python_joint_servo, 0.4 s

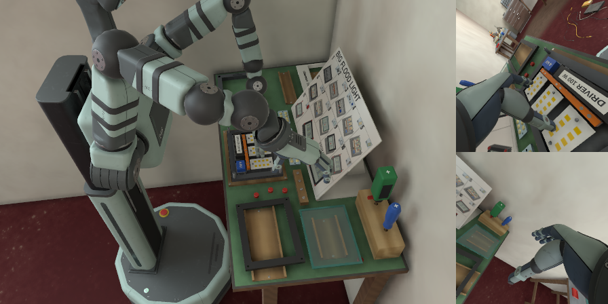R joints 170 -14 -36 98 -44 -36 11, 496 -264 1223, 0 0 -100, 100 0 0, 81, tips 13 -10 103, 18 89 104, 3 90 105, -11 90 102. L joints 125 16 -2 122 -32 -4 -94, 388 128 836, 3 -3 -100, -15 99 -4, 81, tips 13 10 103, 20 -87 105, 6 -89 105, -8 -34 55. Torso joints 712. Base. Camera 450 -748 1869, -12 63 -77, 99 10 -8
right.servo_j([2.967, -0.244, -0.621, 1.714, -0.760, -0.623, 0.196])
right.gripper.move(0.081)
right.move_thumb(0.013, -0.010, 0.103)
right.move_index(0.018, 0.089, 0.104)
right.move_middle(0.003, 0.090, 0.105)
right.move_ring(-0.011, 0.090, 0.102)
left.servo_j([2.183, 0.271, -0.033, 2.121, -0.559, -0.066, -1.636])
left.gripper.move(0.081)
left.move_thumb(0.013, 0.010, 0.103)
left.move_index(0.020, -0.087, 0.105)
left.move_middle(0.006, -0.089, 0.105)
left.move_ring(-0.008, -0.034, 0.055)
torso.move(0.712)
base.move(0.000, 0.000, 0.000)

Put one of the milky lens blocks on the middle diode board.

right.servo_j([2.965, -0.243, -0.621, 1.712, -0.759, -0.623, 0.197])
left.servo_j([2.150, 0.238, 0.029, 1.863, -0.531, -0.236, -1.450])
left.gripper.move(0.079)
left.move_thumb(0.013, 0.007, 0.104)
left.move_index(0.020, -0.086, 0.105)
left.move_middle(0.006, -0.086, 0.105)
